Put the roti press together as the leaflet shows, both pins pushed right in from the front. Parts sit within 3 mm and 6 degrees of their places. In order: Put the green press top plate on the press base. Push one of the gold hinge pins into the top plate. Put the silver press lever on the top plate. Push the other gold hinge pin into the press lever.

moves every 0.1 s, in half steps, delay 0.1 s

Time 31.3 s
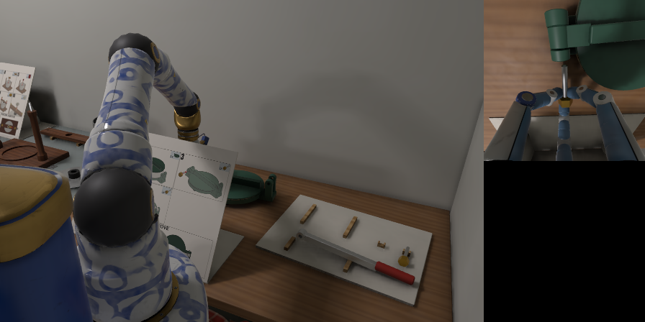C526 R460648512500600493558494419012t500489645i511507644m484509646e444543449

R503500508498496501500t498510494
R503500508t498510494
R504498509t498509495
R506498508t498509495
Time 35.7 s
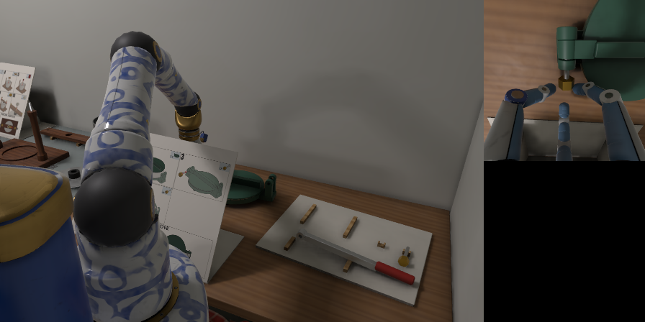C526 R459648514500600501562500421033t500476646i521512646m479512647e445541448

R480496506
R485496510
R496498512
R504500517
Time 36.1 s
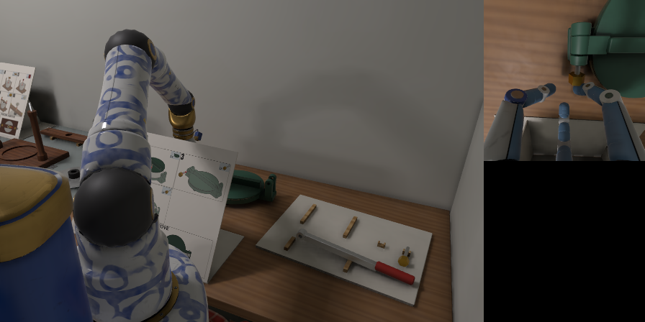C526 R456647515500600501562501421033t500476646i520513646m479512647e443540447

R508500519
R507500517
R506500513
R504498509
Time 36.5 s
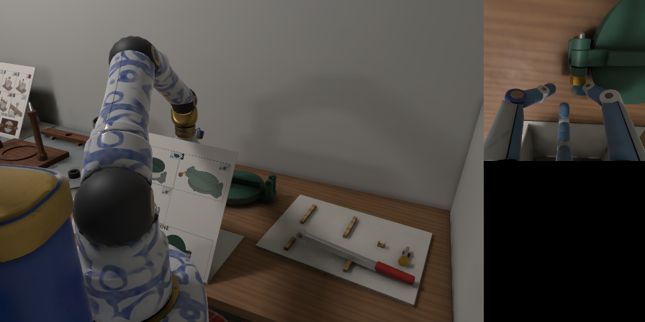C526 R457647519500600501561500421032t500476646i519514646m479512647e444544449

R502500506i502498501
R501500504i504497501
hold
Ri505496501
R501500502t500499501i507496501m499501500
R499498498
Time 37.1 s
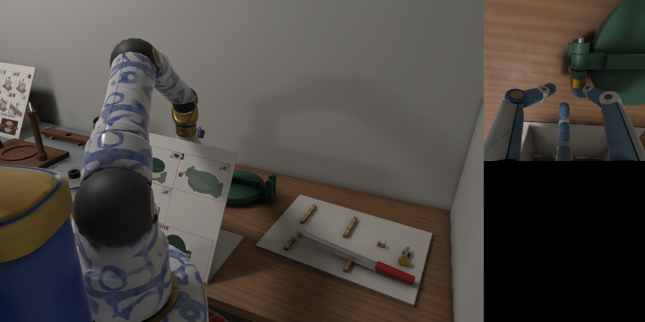C526 R457647520500600501561500421032t500476646i517515646m479512647e444545450

R497494492t500499500i508496501
R496484491i508495501
R496472491i507496501
R503470491509502506500i504497500
